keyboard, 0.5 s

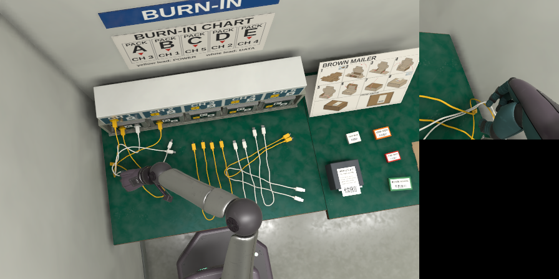R -285 1397 120, -20 91 36, -86 2 -51, 13, tips 15 27 124, 15 67 125, 7 43 74, -10 40 66, -22 39 60. Base. Camera 1581, 0 98 19, 100 0 0

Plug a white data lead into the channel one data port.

> d8 f53 s21 k3 q5 l1 x1
